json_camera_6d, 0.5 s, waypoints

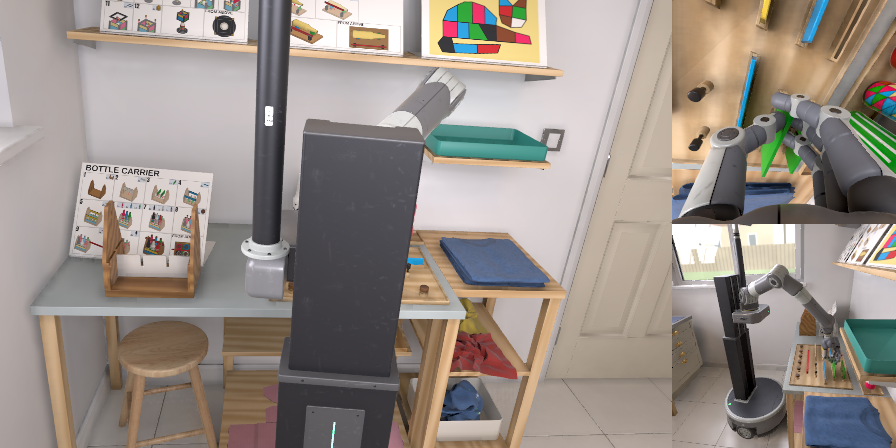R 131 54 1818, -11 82 56, -37 -55 74, 0, tips 0 -9 174, 30 -7 171, 0 14 179, -30 6 176. Base. Camera 814, 9 -92 -38
{"arm": {"position": [0.131, 0.054, 1.818], "rotation": [-0.922, 0.131, -0.366, -0.374, -0.554, 0.744], "gripper": 0.000, "thumb": [0.000, -0.009, 0.174], "index": [0.030, -0.007, 0.171], "middle": [0.000, 0.014, 0.179], "ring": [-0.030, 0.006, 0.176]}, "base": [0.000, 0.000, 0.000]}

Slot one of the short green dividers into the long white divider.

{"arm": {"position": [0.078, -0.002, 1.780], "rotation": [-0.847, 0.186, -0.499, -0.515, -0.523, 0.679], "gripper": 0.000, "thumb": [0.000, 0.013, 0.160], "index": [0.030, -0.007, 0.171], "middle": [0.000, -0.009, 0.169], "ring": [-0.030, -0.006, 0.171]}, "base": [0.000, 0.000, 0.000]}
